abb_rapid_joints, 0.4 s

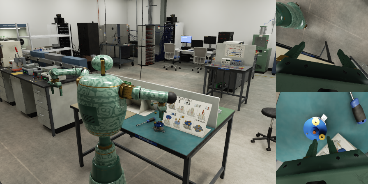R joints 78 69 -95 111 -128 89 64, 388 -351 1012, -1 0 -100, 73 69 0, 32. L joints 98 35 80 118 44 116 -12, 30 598 1187, 0 0 -100, 0 100 0, 110. Torso joints 461. Base. Camera -1217 -1077 1839, 81 49 -31, 52 -86 -1
T_ROB_R: MoveAbsJ [77.8,68.7,-95.3,110.8,-128.0,88.7,64.5], vmax, fine, tool0;
T_ROB_R: g_MoveTo 31.8;
T_ROB_L: MoveAbsJ [97.6,35.0,79.7,117.9,44.1,116.1,-12.2], vmax, fine, tool0;
T_ROB_L: g_MoveTo 110.0;
Set_torso [461.5];
Set_base [0.0,0.0,0.0];

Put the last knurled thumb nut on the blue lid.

T_ROB_R: MoveAbsJ [81.3,73.0,-95.7,116.0,-127.4,92.2,50.8], vmax, fine, tool0;
Set_base [-0.1,0.1,0.0];
